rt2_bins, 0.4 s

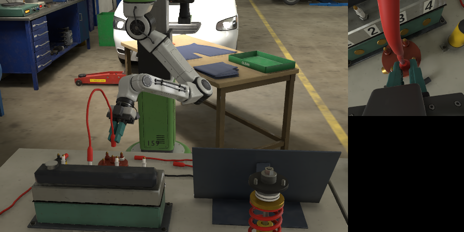R 741 -43 939, 68 -18 -71, -26 -97 0, 16. Base. Camera 2138 318 1578, -93 -9 -36, -9 100 -1

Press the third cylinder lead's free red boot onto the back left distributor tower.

0 175 150 126 127 127 107 255 128 128 128
